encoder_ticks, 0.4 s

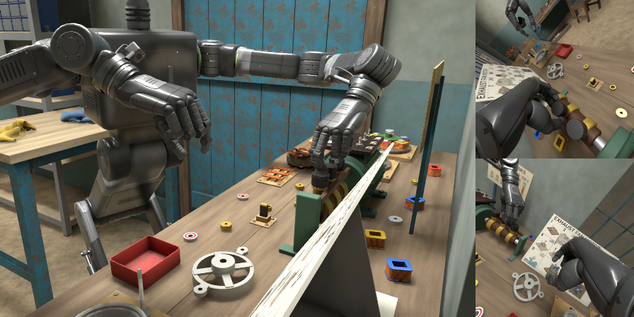R joints 73 57 -56 114 -109 56 -153, 513 -152 240, 19 28 -94, 82 48 31, 15, tips 15 26 124, 15 68 125, 6 43 74, -10 41 66, -21 39 60. L joints 88 35 -78 67 115 -78 -62, 559 154 161, 0 0 -100, 3 100 0, 36, tips 15 -21 124, 23 -72 125, 6 -72 125, -10 -40 66, -22 -39 59. Torso joints 268. Camera 1002 -451 414, -74 60 -32, 63 78 1
2878,2693,1414,3350,813,2688,309,15,15,26,124,15,68,125,6,43,74,-10,41,66,-21,39,60,3052,2446,1162,2805,3355,1155,1339,36,15,-21,124,23,-72,125,6,-72,125,-10,-40,66,-22,-39,59,268

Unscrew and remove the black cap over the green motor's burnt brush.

2878,2692,1414,3350,813,2688,309,15,16,25,125,15,69,125,6,43,75,-10,41,66,-21,39,60,3052,2448,1162,2807,3353,1158,1345,26,15,-26,124,23,-68,125,6,-66,125,-10,-40,66,-21,-39,59,268
